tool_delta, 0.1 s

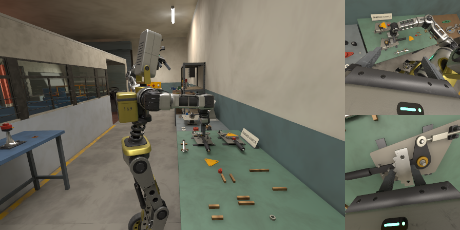R 224 414 1204, 0 100 0, 1 0 100, 44. L -56 -78 1338, 55 70 -45, -52 -14 -84, 110. Base. Camera 495, -1 22 98, 100 2 0

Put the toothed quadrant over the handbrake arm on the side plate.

R500500501500500500490 L500500500 B500500500
